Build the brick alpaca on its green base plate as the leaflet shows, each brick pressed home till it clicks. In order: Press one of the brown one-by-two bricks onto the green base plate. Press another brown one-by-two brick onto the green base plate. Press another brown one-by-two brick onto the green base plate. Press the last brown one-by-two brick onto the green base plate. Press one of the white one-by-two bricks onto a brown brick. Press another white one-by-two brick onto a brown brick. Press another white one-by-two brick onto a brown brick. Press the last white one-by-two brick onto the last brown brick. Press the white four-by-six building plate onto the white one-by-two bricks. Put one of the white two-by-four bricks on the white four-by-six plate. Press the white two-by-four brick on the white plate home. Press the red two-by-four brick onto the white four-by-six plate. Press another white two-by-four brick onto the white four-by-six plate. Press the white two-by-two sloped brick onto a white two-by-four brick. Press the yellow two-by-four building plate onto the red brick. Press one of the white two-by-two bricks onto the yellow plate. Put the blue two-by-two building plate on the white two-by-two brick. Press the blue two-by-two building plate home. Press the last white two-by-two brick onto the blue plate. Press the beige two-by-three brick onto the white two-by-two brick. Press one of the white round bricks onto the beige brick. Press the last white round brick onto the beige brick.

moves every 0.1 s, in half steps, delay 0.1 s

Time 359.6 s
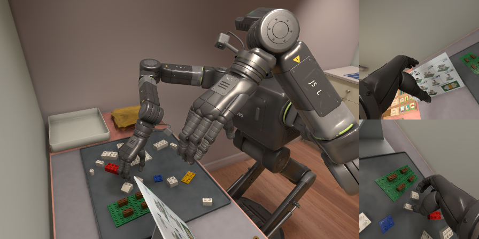C529 R462648413499600500437499422039t515520624i523574625m506574625r490541566l479539559e468585510 L514567345500600500584500554096t515512623i521394624m504394625r487393622l472396602e587575339

R508520522500488500500t501512498i500494499m500493499r500500498l500500499
R506518515500490500500t500501500i500499500m500499500r500501500l501500500
R504516508t500496501
R502512504500496500500m500504501
Rr500500501l500500501
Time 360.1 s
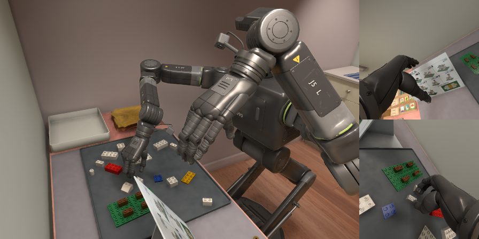C529 R464653418500600500445500416029t515527624i523571625m506571625r490540565l479539559e468587515 L514567345500600500584500554096t515512623i521394624m504394625r487393622l472396602e587575339

R502500501
R502498501
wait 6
R503506500t500507500i500496500m500495500
R503516500
R502524501i500496500m500495500e499508494
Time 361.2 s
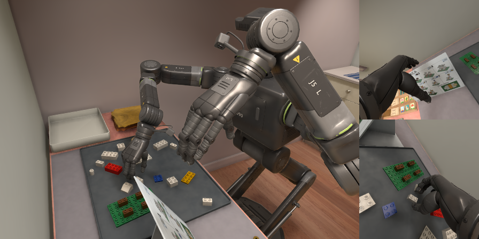C529 R464654418500600500446500416034t515523625i523571625m506572625r490540566l479539560e468588515 L514567345500600500584500554096t515512623i521394624m504394625r487393622l472396602e587575339

R502526501t500505500i500496500m500495500
R502518501t500505500i500496500m500495500
R502512501i500496500m500495500
R500504500498500499500t500505500i500496500m500495500
R502500501t500505500i500496500m500495500
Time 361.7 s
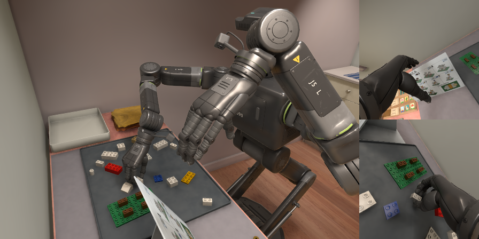C529 R464660417500600500446500416016t515532625i523564625m506563625r490540566l479539560e468591514 L514567345500600500584500554096t515512623i521394624m504394625r487393622l472396602e587575339

Rt500503500i500496500m500495500
Rt500500499i500495500m500500499
Rt500510497i500497499m500496498r500500499l500500499
Rt501519493i499494497m500493496r500500497l500500497
Rt503526490i498492496m500489495l501500497
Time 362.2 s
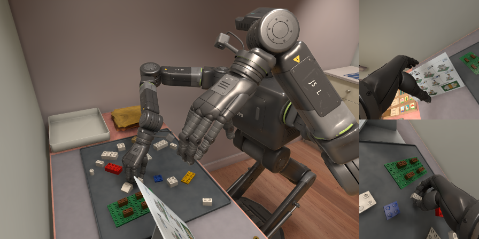C529 R464660417500600500446500416012t515534625i524561625m506561625r490540566l479539559e468591515 L514567345500600500584500554096t515512623i521394624m504394625r487393622l472396602e587575339

Ri498490497r500500497
Rt502522491i498490497m499488495r500500497l501501497
hold
Rr500500497
R502492501500496500500i499489496r500500497l500500498
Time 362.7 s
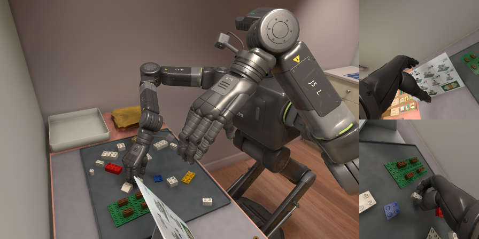C529 R464660417500600500446500416010t516536624i523561625m506561625r491540561l479540555e468591515 L514567345500600500584500554096t515512623i521394624m504394625r487393622l472396602e587575339

R500482500500488500500
R501474498500478500500r500501497l500500498
R502470494500468500500
R505472488500462500500
R504474483499460502500r499501499l500501499
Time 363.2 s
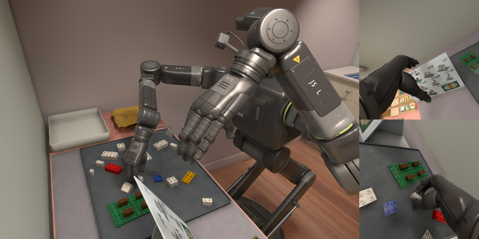C529 R464656416500600500461500408010t516536624i524561625m506561625r491541557l479540552e468587516 L514567345500600500584500554096t515512623i521394624m504394625r487393622l472396602e587575339

R505478481497460500500e500486487
R507480480498460499500e498494483
R505480478500462500500t502522492r500501499l500501499e498502480
R506484477499462502500e498512477
R506484477499460502500e499514473
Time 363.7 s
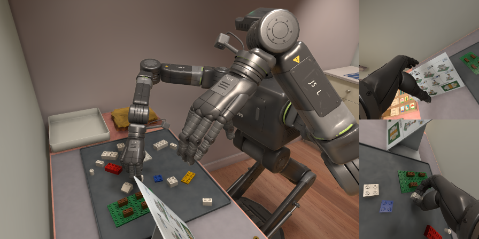C529 R465651411501600500494500400010t516536624i524561625m506560625r490542556l478541551e468587511 L514568345500600500584500554096t515512623i521394624m504394625r487393622l472396602e587575339

R506488477497460500500
R506488474498460499500
R506490474500460500500
R507492472499458502500
R506496474499460502500
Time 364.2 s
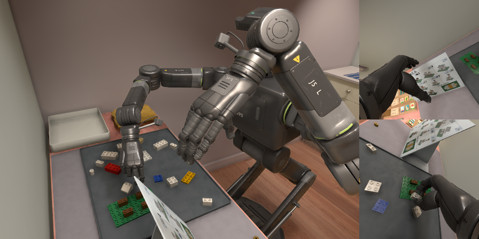C529 R467648405501600499524499403010t516536624i524561625m506560625r490542556l478542551e468591505 L514567345500600500584500554096t515512623i521394624m504394625r487393622l472396602e587575339

R506500477498462499500
R507506480498464499500
R506512487498472499500
R502512494499486502500
R500510500e501500490
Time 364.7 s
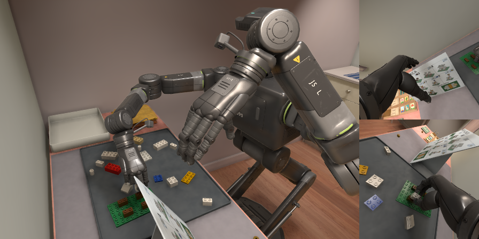C529 R468649399502600498553497415010t516536624i524561625m506560625r490542556l478542551e470597494 L514568345500600500584500554096t515512623i521394624m504394625r487393622l472396602e587575339

R500506503
hold
hold
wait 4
R500502503500498500500
R500506503498496499500
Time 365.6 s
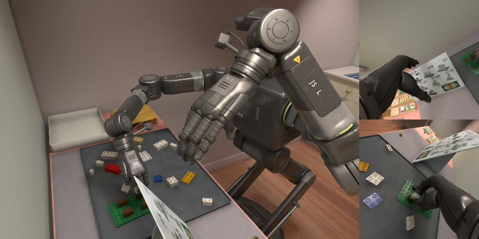C529 R468651399501600498554498416010t516536624i524561625m506560625r490542556l478542551e470597493 L514567345500600500584500554096t515512623i521394624m504394625r487393622l472396602e587575339

R502508501
R502506501500498500500
R500504500
R500506503
R500508503
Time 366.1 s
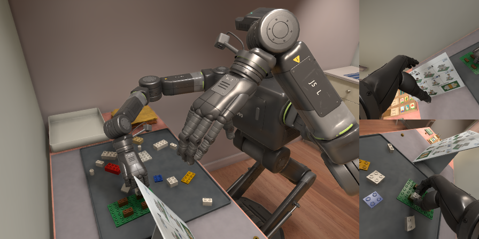C529 R468653399502600498556497417010t516536624i524561625m506560625r490542556l478542551e470599492 L514567345500600500584500554096t515512623i521394624m504394625r487393622l472396602e587575339

R500512503
R500514503
R500514503
hold
hold
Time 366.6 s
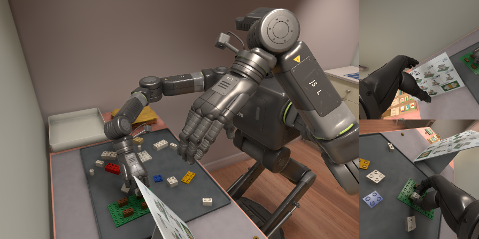C529 R468654399502600498556497417010t516536624i524561625m506560625r490542556l478542551e470599492 L514567345500600500584500554096t515512623i521394624m504394625r487393622l472396602e587575339

hold
R500506503t501511497i499495499m500494498
R500500503t499500500i500500501m500499500
R500498503t500499500i500501500m500501500
Rt500499500i500501500m500502500
Rt500498499i500502499m500502499
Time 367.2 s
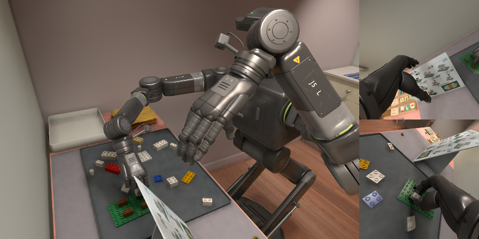C529 R468654398502600498556497417013t516533625i524562626m507561625r490542556l478542551e470599492 L514568344500600500584500554096t515512623i521394624m504394625r487393622l472396602e587575339

R502496504t500498500i500503500m500503500
R506484502500502500500t500490500i500510500m500508500r500500503l500499503
R513468500500506500500t499489500i500511500m500509500r500499504
R537458497500514500500i500507500r500497504l501498506
R566456495500522500500i500501500r500499505l500499504e495456519
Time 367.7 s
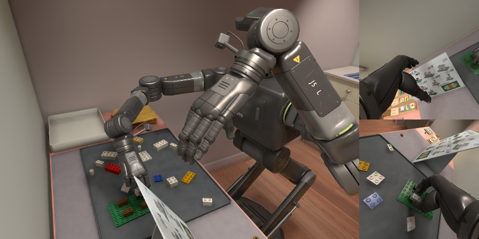C529 R470650398502600498554498416032t515524625i524572625m507570625r490542559l478541553e469596494 L514567345500600500584500554096t515512623i521394624m504394625r487393622l472396602e587575339

R589464493500526500500i500499500l500500503
R601474491502528501500r500500504l500500502
R607486490502530501500r500500502
R611492489500530500500r500500502e509440476
R610498490501530498500r500500502l500500501
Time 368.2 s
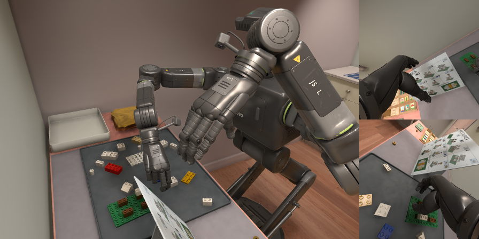C529 R490644397500600499535499407036t515521624i524572625m507572625r490540564l478540558e469586496 L514567345500600500584500554096t515512623i521394624m504394625r487393622l472396602e587575339

R611504491501530498500
R609512492501532498500
R601518491500530500500l501499501
R586526491500528500500
R569532492500524500500
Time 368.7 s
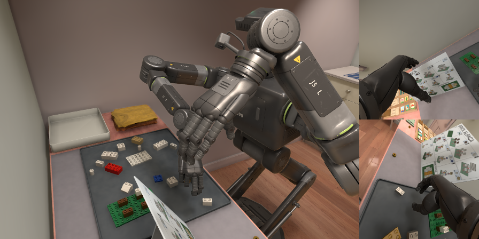C529 R519647394500600500509500400036t515521624i524572625m507572625r490540566l479539559e475576480 L515567345500600500584500554096t515512623i521394624m504394625r487393622l472396602e587575339

R542534496501516498500
R521528500498510499500
R506516502
R503504503500502500500
hold
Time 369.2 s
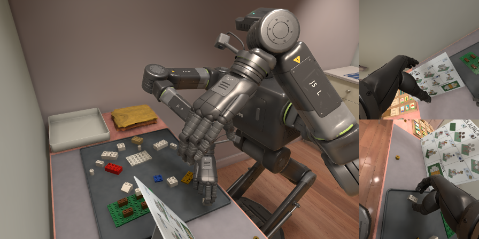C529 R527654393500600500498500400036t515521624i524572625m507572625r490540566l479539560e477582475 L514568345500600500584500554096t515512623i521394624m504394625r487393622l472396602e587575340

hold
hold
hold
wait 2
R499500504
hold
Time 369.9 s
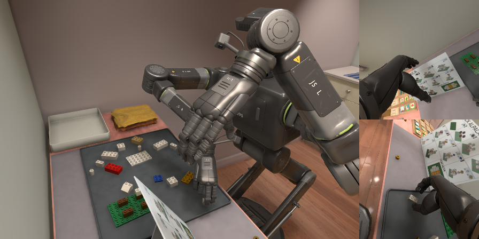C529 R527654393500600500498500400036t515521624i524572625m507572625r490540566l479539560e477581475 L514568345500600500584500554096t515512623i521394624m504394625r487393622l472396602e587575340

R499500504
hold
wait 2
R502508501t500505500i500495500m500496500
R502518501
R500524503m500496500
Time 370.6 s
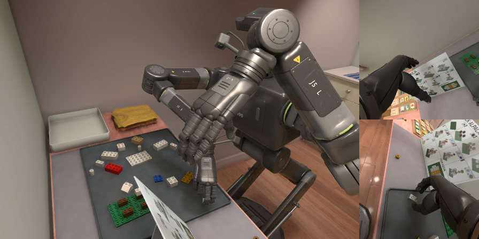C529 R527655394500600500498500400034t515522624i524572625m507572625r490540566l479539560e476582475 L514567345500600500584500554096t515512623i521394624m504394625r487393622l472396602e587575340

R500524503t500504500i500495500m500496500
R500518503t500504500i500495500m500496500
R500510503t500504500i500495500m500496500
Rt500504500i500495500m500495500
R500500503t500504500i500495500m500496500
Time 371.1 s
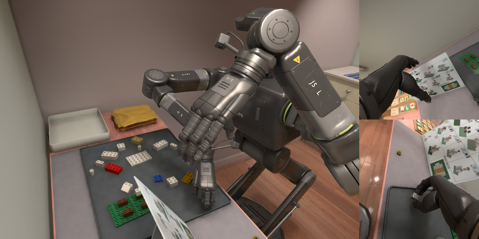C529 R527660394500600500498500400020t515529624i524563625m507565625r490540566l479539560e476586474 L514568345500600500584500554096t515512623i521394624m504394625r487393622l472396602e587575340

Rt500504500i500495500m500495500
Rt500504500i500495500m500495500
Rt500501500i500499500m499500500
Rt501509497i499496498m499497498r500500499l500500499
Rt502518494i498492497m499494497r500500497l500500497
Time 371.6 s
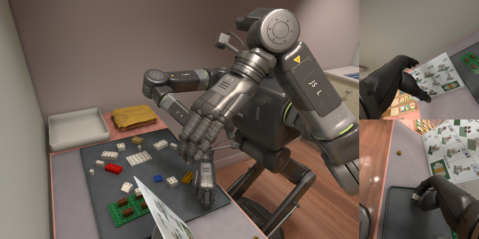C529 R527660394500600500498500400013t515532625i524559626m506560625r490540566l479539559e476586474 L514568345500600500584500554096t515512623i521394624m504394625r487393622l472396602e587575340

Rt502524491i498489495m500490495l501500497
Rt502522492i498488496r500500497
Rm500489496r500500497l501501497
Rm499490496r500500497
R499490502r500500497e501488498
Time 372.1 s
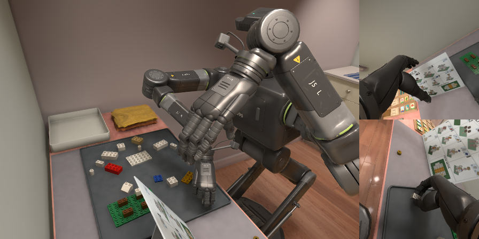C529 R527660394500600500498500400010t515534624i524558625m507560625r490540561l479540555e476586474 L514568345500600500584500554096t515512623i521394624m504394625r487393622l472396602e587575340

R496476502500496500500r500500497l500500498e501474506
R482460500500490500500e498464514
R456446497500482500500r500501497l500500498e493452533
R429448498500476500500e491454542
R409452494498474499500e489464548
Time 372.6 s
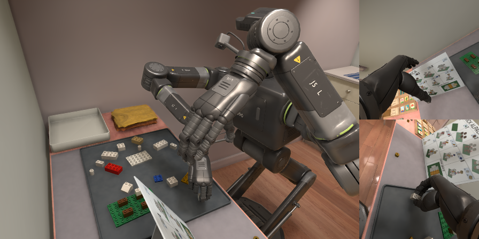C529 R521652393500600501506501400010t515534624i524558626m506560625r491540558l479540552e476580477 L514567345500600500584500554096t515512623i521394624m504394625r487393622l472396602e587575339

R399464493498472499500r499501499l500501499
R394472492498470499500
R393480494498470499500
R395488495500470500500r500501499l500501499
R397496495500472500500
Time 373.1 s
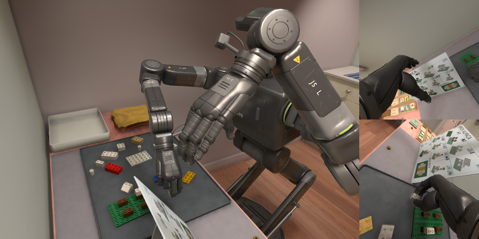C529 R492645390501600500532500405010t515534624i524558626m506560625r490542557l479541551e471583488 L514568345500600500584500554096t515512623i521394624m504394625r487393622l472396602e587575339

R403504494500472500500
R423516496500476500500
R449526499499482502500
R470526501499488502500e506522484
R489518501
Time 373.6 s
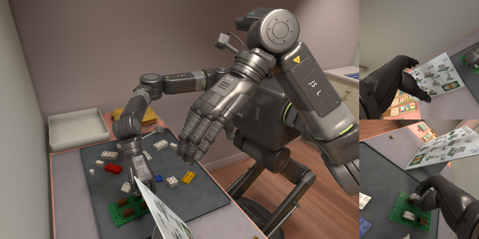C529 R475649388502600500548500412010t515534624i524558626m506560625r490542556l478542551e472593485 L514568344500600500584500554096t515512623i521394624m504394625r487393622l472396602e587575339

R499510502
R502506501
R500502503
R500500503
hold
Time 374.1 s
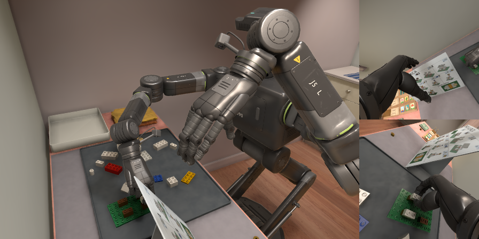C529 R475652388501600500549500413010t515534624i524558626m506560625r490542556l478542551e472595484 L514568345500600500584500554096t515512623i521394624m504394625r487393622l472396602e587575339

hold
R500498503
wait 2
R500502503498502499500
R500506503496504499500
R500506503
R503506503t503522492i497488495r500501500
R503504503
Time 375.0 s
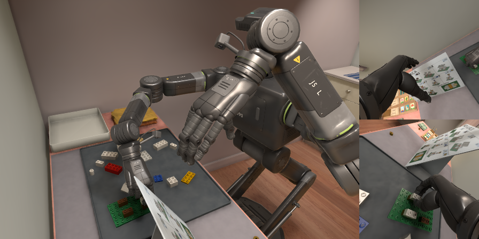C529 R475653388502600499547498412010t515534624i524558626m506560625r490542556l478542551e472596485 L514568345500600500584500554096t515512623i521394624m504394625r487393622l472396602e587575339

R502506501
R500508503
R500512503
R500514503
R500512503
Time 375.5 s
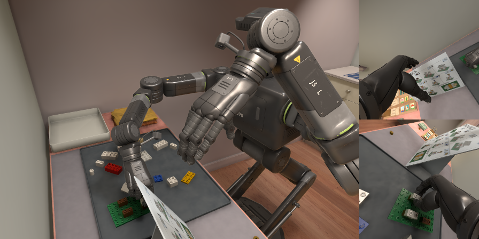C529 R475654388502600498547498412010t515534624i523558625m506559625r490543556l478542551e472597485 L514567345500600500584500554096t515512623i521394624m504394625r487393622l472396602e587575339

R500514503
hold
hold
R500506503t502511496i499494498m500495498
R500500503t499500500i500500501m500499500
R500498503t500499500i500501500m500501500
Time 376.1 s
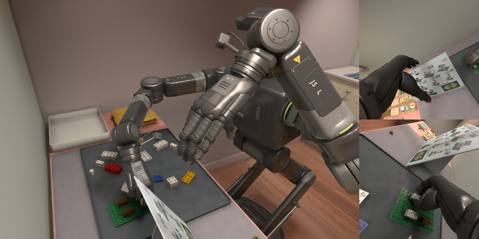C529 R475654388502600498548497412011t515533624i523558625m506559625r490543556l478542551e472597484 L514568345500600500584500554096t515512623i521394624m504394625r487393622l472396602e587575339

Rt500499500i500502500m500502500
Rt500499500i500502499m500502500
R502496504t500498500i500503500m500503500
R502480504t500492500i500509500m500509500r500498503l500499503
R496464507500504500500t500490500i500511500m500510500r500497504
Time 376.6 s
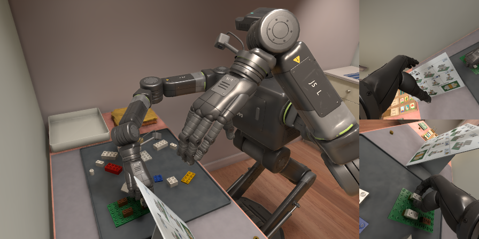C529 R475654388502600499547498412016t515531624i523561625m506562625r490543556l478542551e472597485 L514568345500600500584500554096t515512623i521394624m504394625r487393622l472396602e587575339

R474456528500514500500t500492500r500499505l501498506e491468529
R449460554500524500500r500499503l500499503e485466555
R433470574500530500500e484474575
R425482583500532500500r500500502l500500502e487484581
R421490585502534501500r500500502e493486580
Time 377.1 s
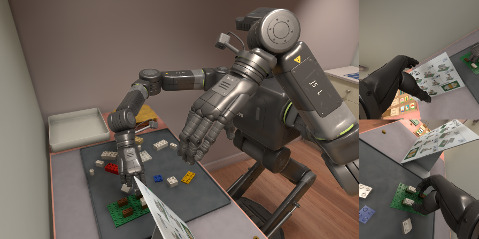C529 R464646399501600498532498405036t515521624i523572625m506572625r490540562l478540556e469590499 L514568345500600500584500554096t515512623i521394624m504394625r487393622l472396602e587575339

R421494585502534501500e497490576
R421498582502534501500r500500502l500500502e501494571
R421500582500534500500r500500502e501498564
R419504584502534501500e504500558
R422508584502532501500r500500502l501500501e505502551
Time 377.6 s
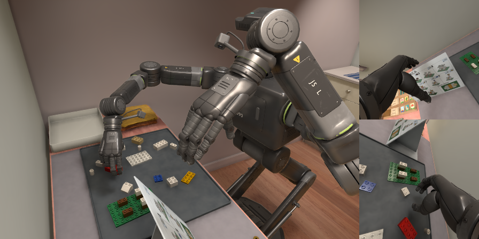C529 R443645419501600499503499400036t515521624i523572625m506572625r490540565l478540559e468588517 L514568345500600500584500554096t515512623i521394624m504394625r487393622l472396602e587575339

R422510584502532501500e507502548
R425516581500532500500e507504542
R434522570500530500500
R444526558502526501500
R465526539502518501500
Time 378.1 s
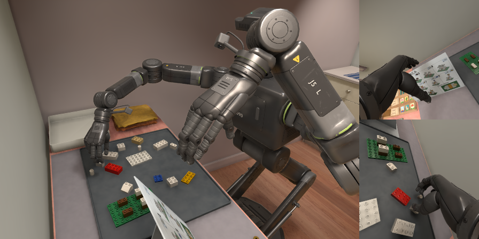C529 R424650438500600499476499403036t515521624i523572625m506572625r490540566l479539560e469590527 L514568345500600500584500554096t515512623i521394624m504394625r487393622l472396602e587575339

R481524523502512501500
R496516507
R502504501500502500500
R503498500
hold
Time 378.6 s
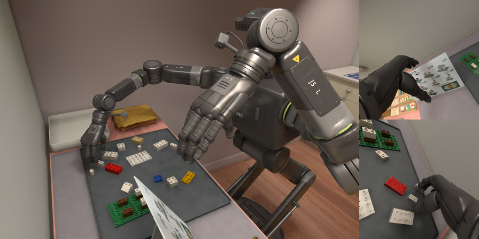C529 R420654442500600500469500405036t515521624i523572625m506572625r490540566l479539560e470591528 L514567345500600500584500554096t515512623i521394624m504394625r487393622l472396602e587575339

hold
hold
hold
R503498500
R504498498
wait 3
R501506498t500505500i500496500m500496500
R501516498
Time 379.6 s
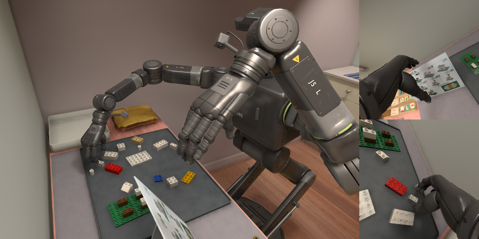C529 R421654441500600500469500405036t515521624i523572625m506572625r490540566l479539560e470591528 L514567345500600500584500554096t515512623i521394624m504394625r487393622l472396602e587575339

R503524500t500505500i500496500m500496500
R502524501t500505500i500496500m500496500
R502518501t500504500i500496500m500496500
R502510501t500504500i500496500m500496500
R502504501t500504500i500495500m500496500
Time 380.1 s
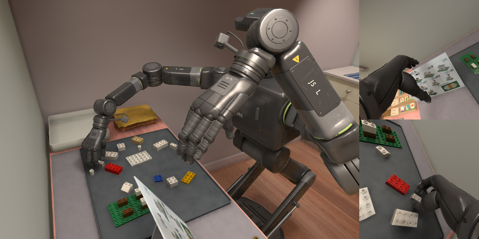C529 R421660441500600500469500405020t515529624i523565625m506565625r490540566l479539560e469594527 L514567345500600500584500554096t515512623i521394624m504394625r487393622l472396602e587575339

Rt500504500i500496500m500496500
Rt500504500i500495500m500496500
Rt500505500i500495500m500496500
Rt500500499i500497500m500495500
Rt501508498i499497499m500497499r500500499l500500499
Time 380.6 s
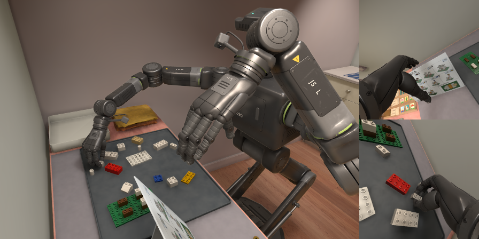C529 R420660441500600500469500405013t515532625i524560626m506560625r490540566l479539560e469594527 L514567345500600500584500554096t515512623i521394624m504394625r487393622l472396602e587575339

Rt502517494i499494497m499494497r500500497l500500497
Rt503525491i498491496m499492495
Ri498490496m499491495r500500497
Rt502522492i498488496m500490495r500500497l501500498
Rl501501498
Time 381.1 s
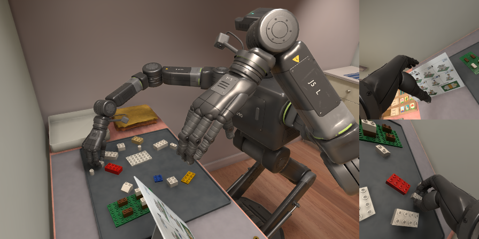C529 R420660441500600500469500405010t515534624i523560625m506559625r490540562l479540556e469594527 L514567345500600500584500554096t515512623i521394624m504394625r487393622l472396602e587575339

R503488500500498500500r500500497l501501498
R504472498500494500500r500500497l500500498
R513454485500486500500
R524442465500476500500i498489496r499501497l500500498e495478475
R537440443500468500500
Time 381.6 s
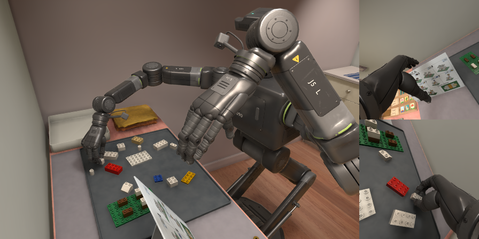C529 R423653438500600500478500403010t515534624i523559625m507559625r490540559l479540553e469592525 L514567345500600500584500554096t515512623i521394624m504394625r487393622l472396602e587575339

R549446426500462500500
R558458415500460500500r500501498l500501499
R559466411497460500500
R560476409497462500500e496498421
R560482409498462499500e501498415
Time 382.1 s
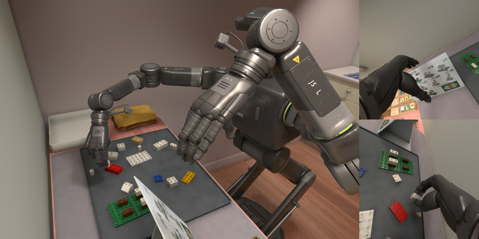C529 R435644420500600499507499400010t515534624i523559625m507559625r490542556l478541552e468590514 L514568345500600500584500554096t515512623i521394624m504394625r487393622l472396602e587575339

R560488409500462500500r500502499l500501499e504504407
R560496409500460500500e511512400
R559506414498462499500e517516399
R555516418497464500500
R544526435497470500500
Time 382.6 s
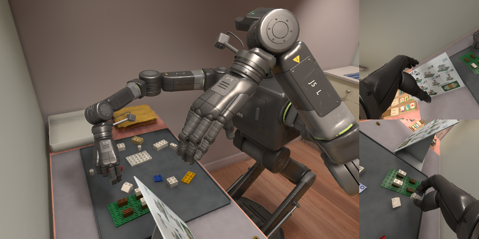C529 R450643398501600499540498408010t515534624i523559625m507559625r490543555l478542551e470591491 L514567345500600500584500554096t515512623i521394624m504394625r487393622l472396602e587575339

R529534459500476500500
R514532483500486500500
R505522497
R500512503
R500506503
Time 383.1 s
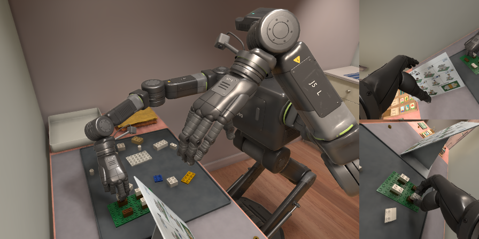C529 R455650390501600499553498415010t515534624i523559625m507559625r490543555l478542551e475597477 L514568345500600500584500554096t515512623i521394624m504394625r487393622l472396602e587575339

hold
hold
R502498501500498500500
hold
hold
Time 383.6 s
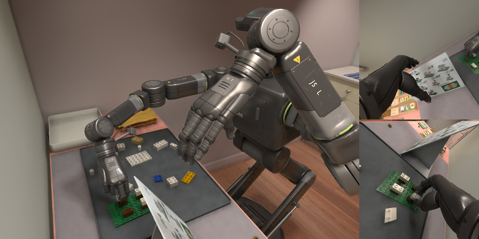C529 R455651390501600499553498415010t515534624i523559625m507559625r490543555l478542551e475598477 L514567345500600500584500554096t515512623i521394624m504394625r487393622l472396602e587575339

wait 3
R501496506
hold
R501498506
hold
hold
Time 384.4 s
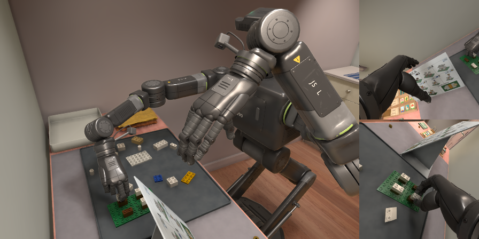C529 R455651390501600499553498415010t515534624i523559625m507559625r490543555l478542551e475598477 L514568345500600500584500554096t515512623i521394624m504394625r487393622l472396602e587575339

hold
R500502503498502499500
R500508503500502497500
R499508504
R502506504
R500504503
